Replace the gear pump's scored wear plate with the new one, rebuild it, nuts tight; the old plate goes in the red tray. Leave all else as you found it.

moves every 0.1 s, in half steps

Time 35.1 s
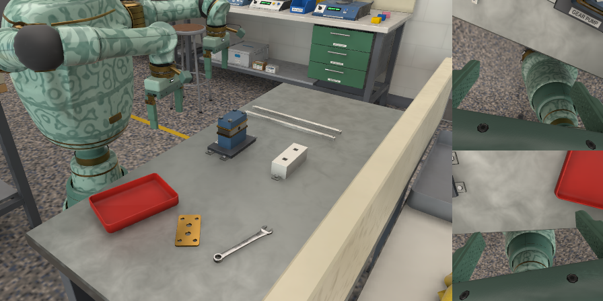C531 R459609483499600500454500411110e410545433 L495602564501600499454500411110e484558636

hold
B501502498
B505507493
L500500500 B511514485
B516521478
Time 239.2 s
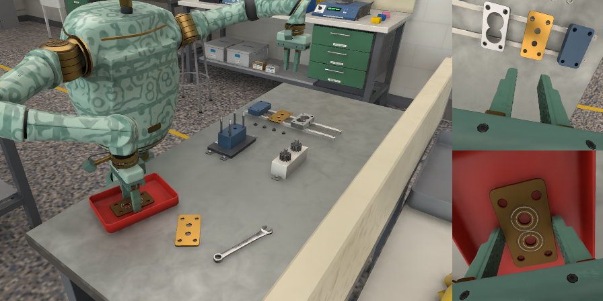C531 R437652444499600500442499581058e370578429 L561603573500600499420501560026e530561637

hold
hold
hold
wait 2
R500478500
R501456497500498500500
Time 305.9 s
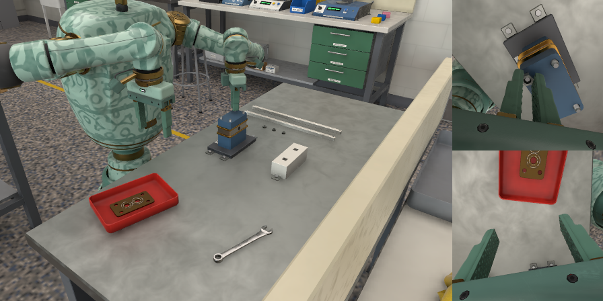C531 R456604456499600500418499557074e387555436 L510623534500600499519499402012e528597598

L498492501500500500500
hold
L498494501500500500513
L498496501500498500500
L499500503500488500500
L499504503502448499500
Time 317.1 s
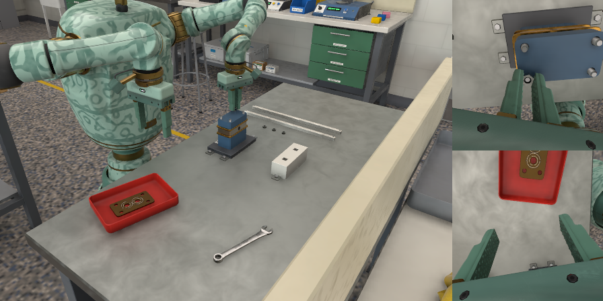C531 R456604456499600500418499557074e387555436 L510623533500600499412500452012e529551601

L498500501500620500500
L498500501498618501500
L498500501498618501500
L498500501500620500500
L498500501500620500500
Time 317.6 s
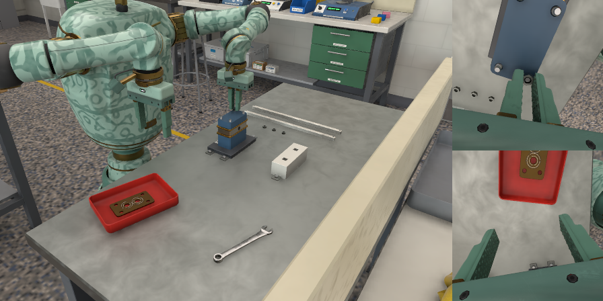C531 R456604456499600500418499557074e387555436 L510623533500600499419500558012e532561602

L498500501498620501500
L498500501498620501500
L498500501499620498500
L498500501499618498500e503542501
L498500501500620500500
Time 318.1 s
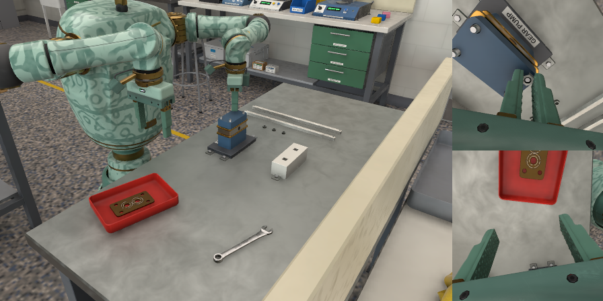C531 R456604456499600500418499557074e387555436 L510623533500600499517501599012e533571603

L498500501500620500500
L498500501498618501500
L498500501498618501500
L498500501500620500500
L498500501500620500500
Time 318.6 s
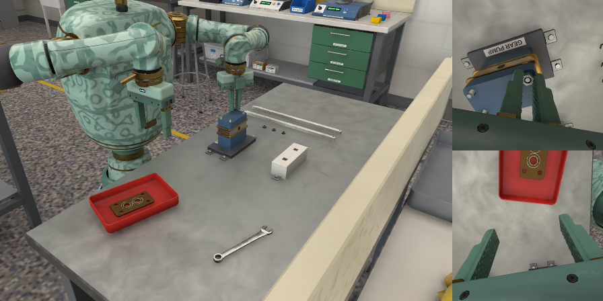C531 R456604456499600500418499557074e387555436 L510623533500600500596500527012e532581601

L498500501498620501500e495544494
L499500503498620501500
L499500503500620500500
L499500503500620500500
L499500503500618500500e487544489
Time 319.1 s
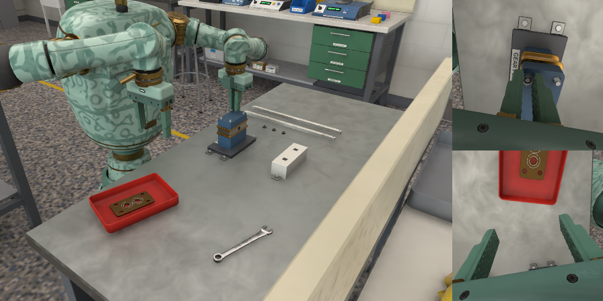C531 R455604455499600500418499557074e387555436 L510624533500600500566500425012e531591600

L499500503500618500500
L498500501500592500500
L498500501500546500500
hold
hold
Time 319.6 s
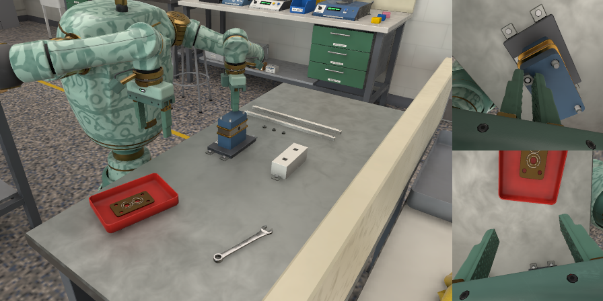C531 R456604456499600500418499557074e387555436 L510624534501600500518500402012e528598598

L499500503500496500513
L499500503500488500500
L499500503500448500500
L498500501500404500500e508476507
L500498500500384500500
